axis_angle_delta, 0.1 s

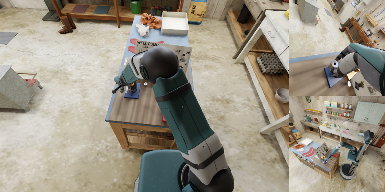R 547 389 185, 0 0 -100, 80 61 0, 12, tips 15 27 124, 15 65 125, 7 44 63. Base. Head 6 56. Camera 11 180 925, 56 6 -83, 10 -100 0

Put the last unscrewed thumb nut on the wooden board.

position: -0.7 0.7 -5.4; rotation: 0.33 -0.05 0.94 0.7; gripper: 0.0; thumb: 0.1 0.9 -0.2; index: 0.2 -0.9 -0.2; middle: 0.0 0.0 0.0
base: 0.0 0.0 0.0
head: 0.0 -0.1
